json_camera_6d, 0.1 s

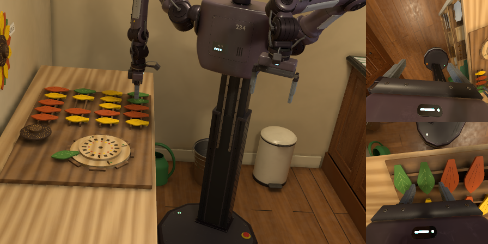R -218 -134 2150, -10 88 46, 6 47 -88, 60. L 275 -87 1428, -10 88 46, -92 -25 29, 110. Base. Camera 980, 10 -88 -46
{"right": {"position": [-0.218, -0.134, 2.150], "rotation": [0.993, 0.065, 0.098, 0.056, 0.470, -0.881], "gripper": 0.060}, "left": {"position": [0.275, -0.087, 1.428], "rotation": [-0.371, 0.401, -0.837, -0.923, -0.254, 0.287], "gripper": 0.110}, "base": [0.000, 0.000, 0.000]}

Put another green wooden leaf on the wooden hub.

{"right": {"position": [-0.218, -0.124, 2.158], "rotation": [0.993, 0.065, 0.098, 0.056, 0.470, -0.881], "gripper": 0.060}, "left": {"position": [0.276, -0.087, 1.429], "rotation": [-0.371, 0.400, -0.838, -0.923, -0.254, 0.288], "gripper": 0.110}, "base": [0.000, 0.000, 0.000]}
